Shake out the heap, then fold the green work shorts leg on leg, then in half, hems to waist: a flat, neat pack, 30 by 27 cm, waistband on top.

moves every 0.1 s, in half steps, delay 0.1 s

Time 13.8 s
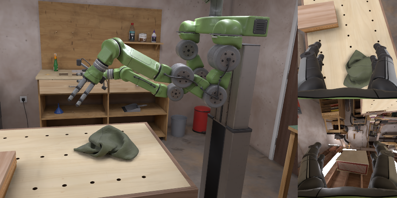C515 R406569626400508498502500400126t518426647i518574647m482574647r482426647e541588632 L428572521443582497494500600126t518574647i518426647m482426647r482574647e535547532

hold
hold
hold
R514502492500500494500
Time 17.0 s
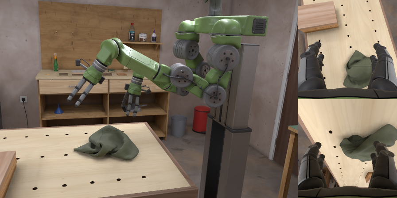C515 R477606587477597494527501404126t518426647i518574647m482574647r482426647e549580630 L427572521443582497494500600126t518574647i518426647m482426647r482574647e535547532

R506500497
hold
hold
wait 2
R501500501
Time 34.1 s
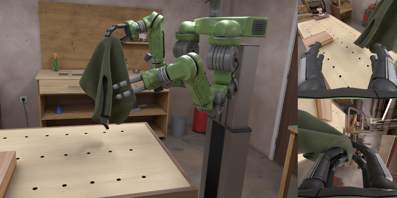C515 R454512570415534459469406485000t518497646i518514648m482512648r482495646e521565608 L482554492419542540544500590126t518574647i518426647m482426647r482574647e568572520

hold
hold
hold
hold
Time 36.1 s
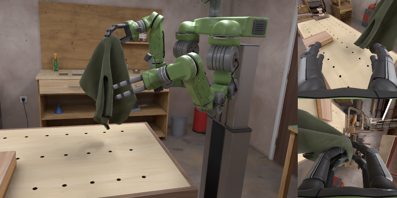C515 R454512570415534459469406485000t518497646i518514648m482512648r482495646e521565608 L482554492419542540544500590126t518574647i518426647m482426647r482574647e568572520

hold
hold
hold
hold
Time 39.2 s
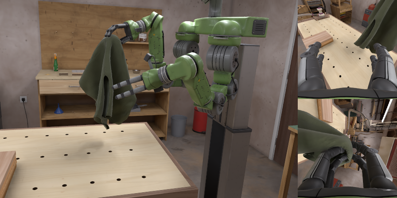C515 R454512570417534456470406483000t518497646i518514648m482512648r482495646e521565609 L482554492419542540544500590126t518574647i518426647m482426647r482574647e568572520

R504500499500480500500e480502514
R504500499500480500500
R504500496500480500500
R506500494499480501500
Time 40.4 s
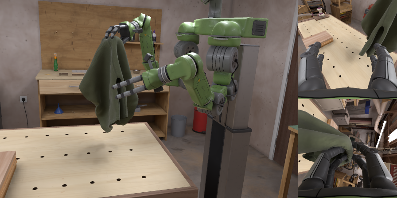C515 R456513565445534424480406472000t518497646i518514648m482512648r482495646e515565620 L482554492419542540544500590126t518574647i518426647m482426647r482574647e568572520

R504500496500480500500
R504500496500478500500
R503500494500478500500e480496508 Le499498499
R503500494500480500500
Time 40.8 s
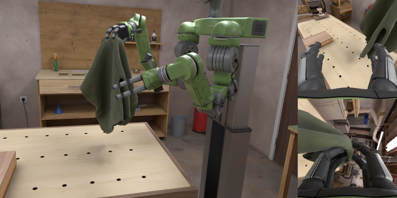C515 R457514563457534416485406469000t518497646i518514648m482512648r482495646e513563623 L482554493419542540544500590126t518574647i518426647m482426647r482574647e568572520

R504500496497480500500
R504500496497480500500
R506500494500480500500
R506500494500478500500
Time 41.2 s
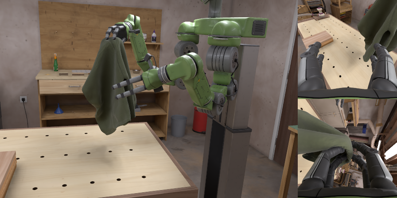C515 R457514562470534411489406468000t519497646i518514648m482512648r482495646e509563624 L482554493419542540544500590126t518574647i518426647m482426647r482574647e568572520

R503500494500478500500
R503500494500480500500
R504500493500480500500
R506500494500480500500
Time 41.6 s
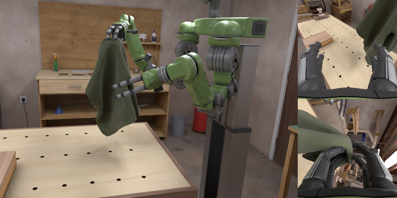C515 R458515560484534407494406466000t519497646i518514648m482512648r482495646e506560625 L482554493419542540544500590126t518574647i518426647m482426647r482574647e568572520

R504500496500480500500
R503500494499480501500
R504500493499478501500
R504500493500478500500
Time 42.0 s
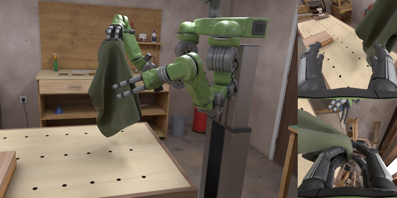C515 R459515558499534406500406466000t519497646i518514648m482512648r482495646e503558625 L482554493419542540544500590126t518574647i518426647m482426647r482574647e568572520

R504498493500480500500
R504500493500480500500
R506500494500480500500
R506500494500480500500
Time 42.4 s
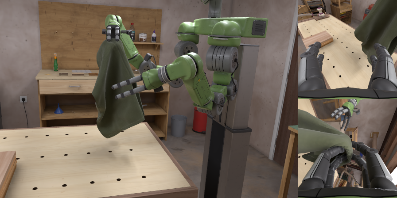C515 R459516556514534407505406466000t519497646i518514648m482512648r482495646e500554624 L482554493419542540544500590126t518574647i518426647m482426647r482574647e568572520

R503500494500480500500
R503500494500480500500
R504500493500480500500
R504500493500480500500
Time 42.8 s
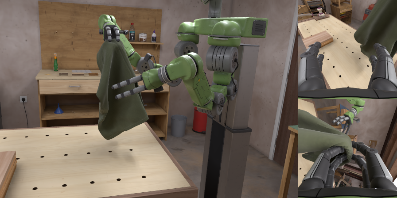C515 R460516555527534410510406467000t519497646i518514648m482512648r482495646e496550622 L482554493419542540544500590126t518574647i518426647m482426647r482574647e568572520

R504500493500480500500
R504500493500480500500
R506500494500480500500
R504498496499484501500
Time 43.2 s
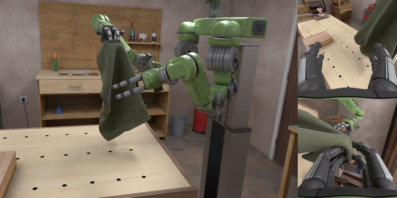C515 R461517553541534415515406469000t519497646i518514648m482512648r482495646e493546620 L482554493419542540544500590126t518574647i518426647m482426647r482574647e568572520

R503498497500488500500
R504498499500492500500
hold
R504498502500498500500
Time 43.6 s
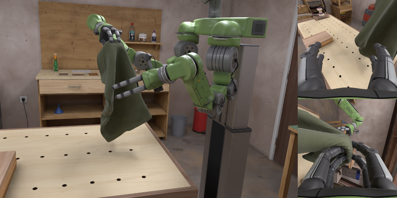C515 R461517552547534419517406470000t519497646i518514648m482512648r482495646e491542618 L482554492419542540544500590126t518574647i518426647m482426647r482574647e568572520

R503498503
hold
hold
hold
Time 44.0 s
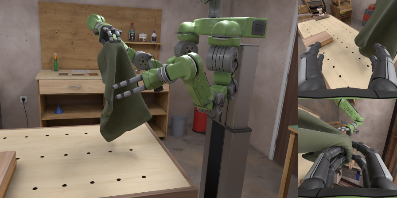C515 R461517552548534419517406470000t519497646i518514648m482512648r482495646e491542618 L482554493419542540544500590126t518574647i518426647m482426647r482574647e568572520

hold
hold
hold
hold
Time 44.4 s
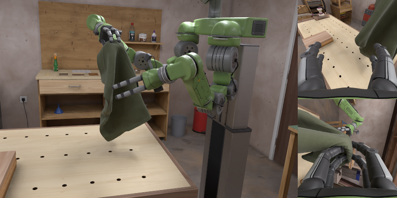C515 R461517552548534419517406470000t519497646i518514648m482512648r482495646e491542618 L482554493419542540544500590126t518574647i518426647m482426647r482574647e568572520

hold
hold
hold
hold
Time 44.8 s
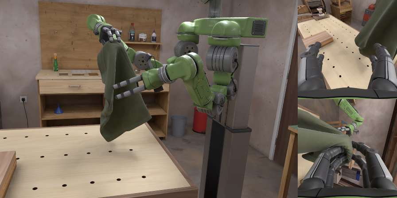C515 R461517552548534419517406470000t519497646i518514648m482512648r482495646e491542618 L482554493419542540544500590126t518574647i518426647m482426647r482574647e568572520

hold
hold
hold
hold
hold
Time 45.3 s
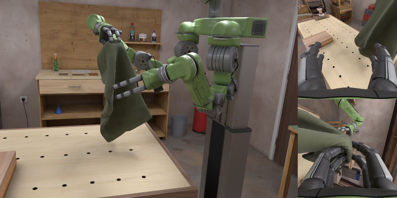C515 R461517552548534419517406470000t519497646i518514648m482512648r482495646e491542618 L482554493419542540544500590126t518574647i518426647m482426647r482574647e568572520

hold
hold
hold
hold
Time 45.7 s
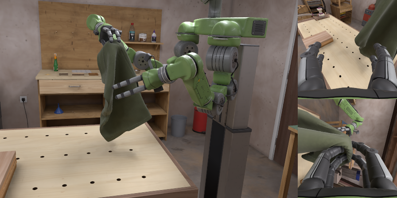C515 R461517552548534419517406470000t519497646i518514648m482512648r482495646e491542618 L482554493419542540544500590126t518574647i518426647m482426647r482574647e568572520

hold
hold
hold
hold
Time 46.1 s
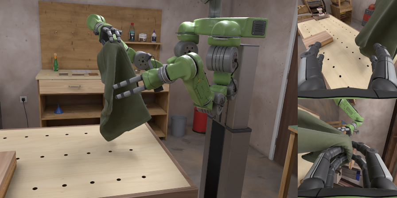C515 R461517552548534419517406470000t519497646i518514648m482512648r482495646e491542618 L482554493419542540544500590126t518574647i518426647m482426647r482574647e568572520

hold
hold
hold
hold
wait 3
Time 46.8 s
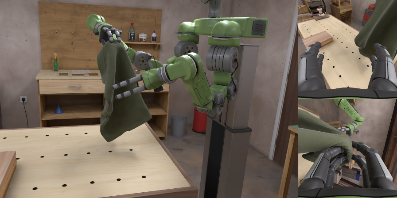C515 R461517552548534419517406470000t519497646i518514648m482512648r482495646e491542618 L482554493419542540544500590126t518574647i518426647m482426647r482574647e568572520

hold
hold
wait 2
B499500500
B491500500
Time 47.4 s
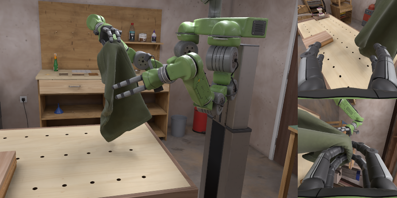C515 R461517552548534419517406470000t519497646i518514648m482512648r482495646e491542618 L482554493419542540544500590126t518574647i518426647m482426647r482574647e568572520

B477500500
B461500500
B451500500
B447500501
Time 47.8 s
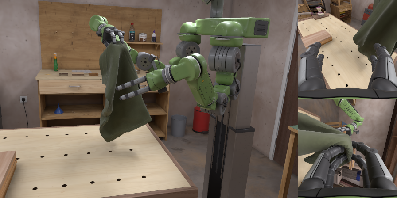C515 R467518554548534419516406470000t519497646i518514648m482512648r482495646e500542620 L488555494419542540544499590126t518574647i518426647m482426647r482574647e577572523

B450500501
B459500500
B474500500
B490500500
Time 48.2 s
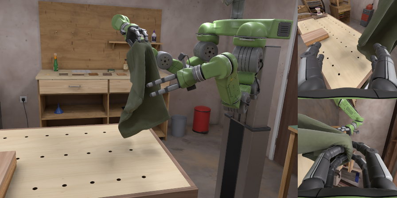C515 R494515561548535419519406471000t519497646i518514648m482512648r482495646e520542626 L514553501418541540544500590126t518574647i518426647m482426647r482574647e597572528

hold
hold
hold
hold
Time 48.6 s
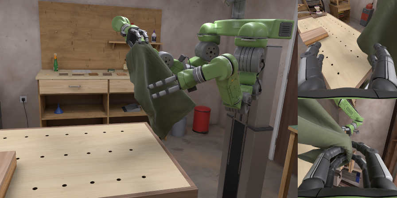C515 R491517560548534419517406470000t520497646i518514648m482512648r482495646e522542626 L512555501419542540544500590126t518574647i518426647m482426647r482574647e600572529

hold
hold
hold
hold
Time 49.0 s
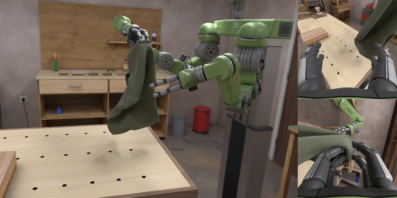C515 R494516561548534419518406471000t519497646i518514648m482512648r482495646e523542626 L515554501418542540544500590126t518574647i518426647m482426647r482574647e600572529

hold
hold
hold
hold
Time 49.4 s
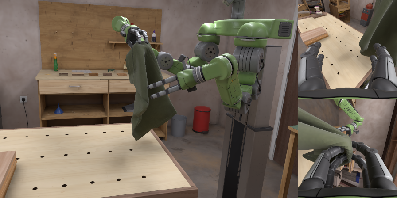C515 R492517560548534419517406470000t520497646i518514648m482512648r482495646e522542626 L513555501419542540544500590126t518574647i518426647m482426647r482574647e600572529

R503496503500504500500 L507498504500498503500t500498500i500502500m500502500r500498500
R493498501500510500500e497500500 L506498506t500493500i500507500m500507500r500493500e501514501
R483500500500516500500 L501500507501496504500t500488500i500512500m500512500r500488500
R479500498500518500500 L500500508503494506500t500489500i500511500m500511500r500489500
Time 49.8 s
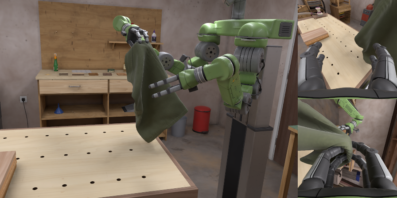C515 R492517560545535418516406470000t519497646i518514648m482512648r482495646e523542627 L514554502418541539543500590126t518571647i518429647m482429647r482571647e600573529

R479498498499520501500 L503500511504494507500t500491500i500511500m500511500r500489500
R479496498499522501500 L504498513503494509500t500494500i500511500m500511500r500489500
R480496500500524500500 L504498513501494507500t500496500i500511500m500511500r500489500
R480498500500524500500 L502500514503494506500t500495500i500511500m500511500r500489500
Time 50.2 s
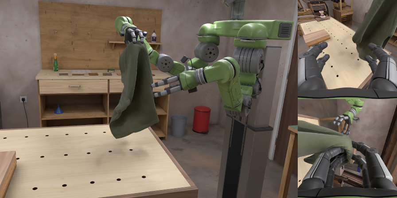C515 R486517559532534412512406468000t519497646i518514648m482512648r482495646e523546628 L514554503414536536539500592098t518558647i518444647m482444647r482556647e602577533

R479500498500524500500 L502500514504494507500t500493500i500511500m500511500r500489500
R479498498500522500500 L501498516503494509500t500492500i500511500m500511500r500489500
R480498497500522500500 L500500517503494509500t500491500i500511500m500511500r500489500
R480498497499524501500 L500500517503494509500t500491500i500512500m500512500r500488500
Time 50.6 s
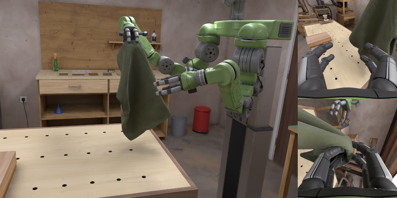C515 R481517558517535408506406466000t519497646i518514648m482512648r482495646e524549628 L514554506411531533535501594077t518550647i518457647m482457647r482543647e605580537

R482498498499524501500 L500500517501494507500t500491500i500505500m500505500r500495500
R504498502500500500500 L504498502500500500500t500492500i500505500m500505500r500495500
Lt500489500i500504500m500504500r500496500
Lt500498499i500506499m500506499r500494499
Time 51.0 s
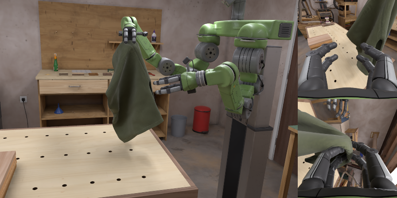C515 R478517558509535407503406465000t519497646i518514648m482512648r482495646e525550628 L513554508409528531532501595057t518539647i518466647m482466647r482534647e607581540

Lt500497499i500508498m500508498r500492498
Lt500498499i500506499m500506499r500494499
Li500504499m500504499r500496499
Lt500492499i500509498m500509498r500491498
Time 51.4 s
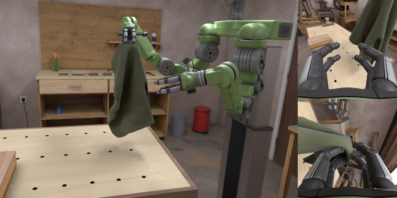C515 R478517557509535407503406465000t519497646i518514648m482512648r482495646e525551628 L513554508409528531532501595043t518533646i518474646m482474646r482526646e606581539

L503500500t500498501i500495501m500495501r500505501
hold
hold
hold
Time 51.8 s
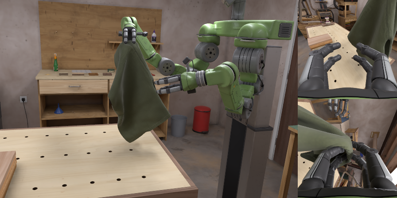C515 R478517558509535407503406465000t519497646i518514648m482512648r482495646e525550628 L513554508409528531532501595040t518530647i518474646m482474646r482526646e606581539

hold
hold
hold
hold
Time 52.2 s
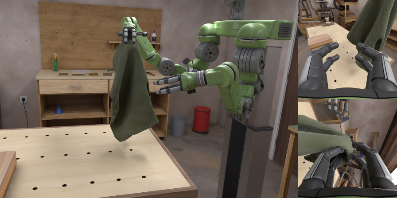C515 R478517557509535407503406465000t519497646i518514648m482512648r482495646e525551628 L513554507409528531532501595044t518530647i518470646m482470646r482530646e606581539

hold
hold
hold
hold
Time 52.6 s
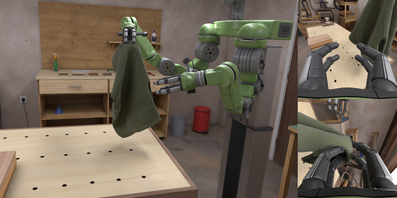C515 R478517557509535407503406465000t519497646i518514648m482512648r482495646e525551628 L513554507409528531532501595044t518530647i518470646m482470646r482530646e606581539

hold
hold
hold
hold
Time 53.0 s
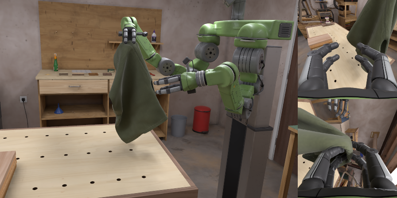C515 R478517557509535407503406465000t519497646i518514648m482512648r482495646e525551628 L513554507409528531532501595044t518530647i518470646m482470646r482530646e606581539

hold
hold
hold
hold
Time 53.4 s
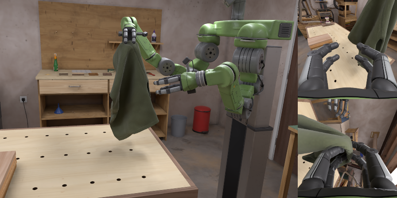C515 R478517557509535407503406465000t519497646i518514648m482512648r482495646e525551628 L513554507409528531532501595044t518530647i518470646m482470646r482530646e606581539

hold
hold
hold
hold
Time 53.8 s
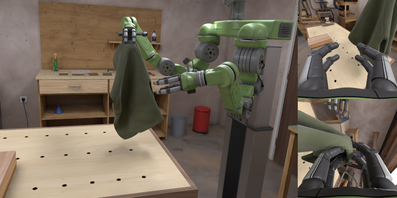C515 R478517557509535407503406465000t519497646i518514648m482512648r482495646e525551628 L513554507409528531532501595044t518530647i518470646m482470646r482530646e606581539

hold
hold
hold
hold
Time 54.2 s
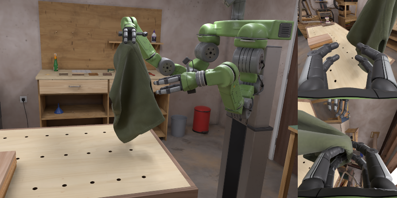C515 R478517557509535407503406465000t519497646i518514648m482512648r482495646e525551628 L513554507409528531532501595044t518530647i518470646m482470646r482530646e606581539

hold
hold
hold
hold
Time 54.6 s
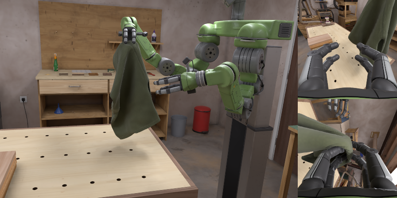C515 R478517557509535407503406465000t519497646i518514648m482512648r482495646e525551628 L513554507409528531532501595044t518530647i518470646m482470646r482530646e606581539

hold
hold
hold
hold
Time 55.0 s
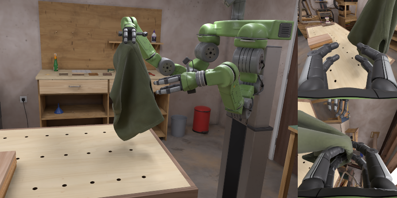C515 R478517557509535407503406465000t519497646i518514648m482512648r482495646e525551628 L513554507409528531532501595044t518530647i518470646m482470646r482530646e606581539

hold
hold
hold
hold
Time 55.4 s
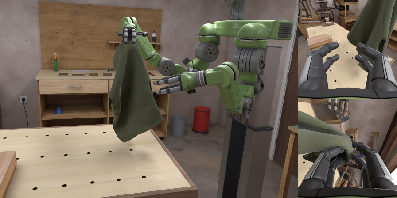C515 R478517557509535407503406465000t519497646i518514648m482512648r482495646e525551628 L513554507409528531532501595044t518530647i518470646m482470646r482530646e606581539

hold
hold
hold
hold
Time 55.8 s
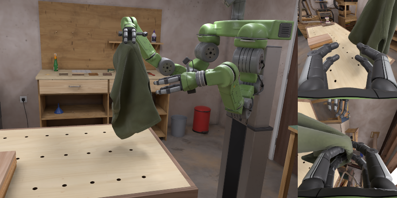C515 R478517557509535407503406465000t519497646i518514648m482512648r482495646e525551628 L513554507409528531532501595044t518530647i518470646m482470646r482530646e606581539

hold
hold
hold
hold
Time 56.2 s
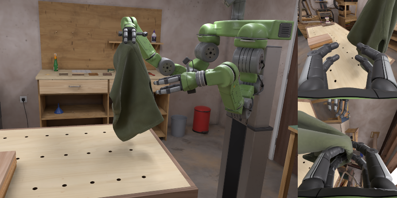C515 R478517557509535407503406465000t519497646i518514648m482512648r482495646e525551628 L513554507409528531532501595044t518530647i518470646m482470646r482530646e606581539

hold
hold
hold
hold
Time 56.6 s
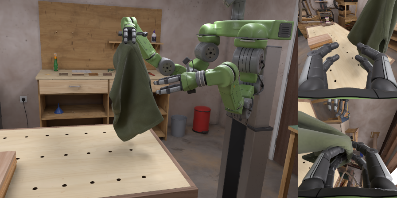C515 R478517557509535407503406465000t519497646i518514648m482512648r482495646e525551628 L513554507409528531532501595044t518530647i518470646m482470646r482530646e606581539

hold
hold
hold
hold
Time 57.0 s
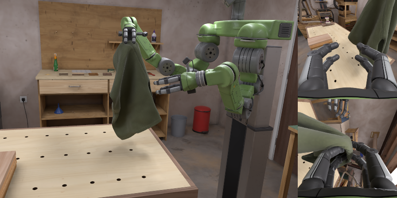C515 R478517557509535407503406465000t519497646i518514648m482512648r482495646e525551628 L513554507409528531532501595044t518530647i518470646m482470646r482530646e606581539

hold
hold
hold
hold
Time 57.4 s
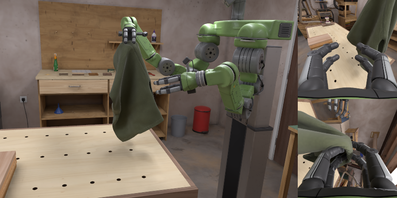C515 R478517557509535407503406465000t519497646i518514648m482512648r482495646e525551628 L513554507409528531532501595044t518530647i518470646m482470646r482530646e606581539

hold
hold
hold
hold
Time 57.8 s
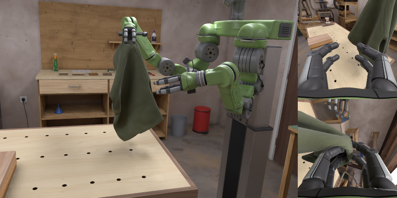C515 R478517557509535407503406465000t519497646i518514648m482512648r482495646e525551628 L513554507409528531532501595044t518530647i518470646m482470646r482530646e606581539

hold
hold
hold
hold
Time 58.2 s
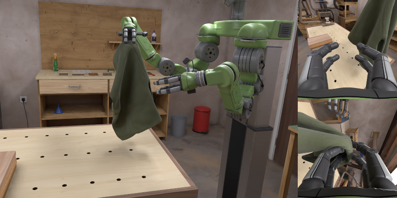C515 R478517557509535407503406465000t519497646i518514648m482512648r482495646e525551628 L513554507409528531532501595044t518530647i518470646m482470646r482530646e606581539

hold
hold
hold
hold
